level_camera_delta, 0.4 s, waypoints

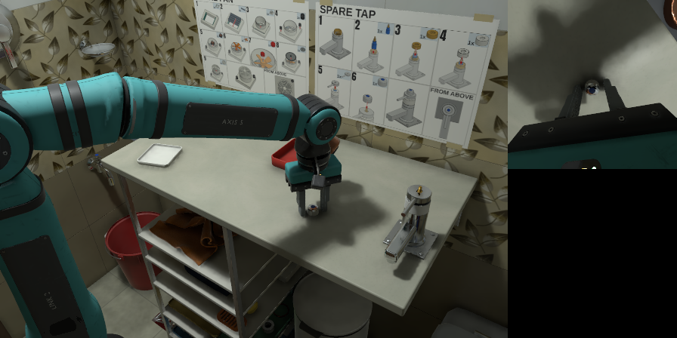R 89 614 732, 0 100 0, -97 0 -23, 40. Camera 629, -4 56 83, 100 7 0

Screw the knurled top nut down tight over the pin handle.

R499502499500500500460
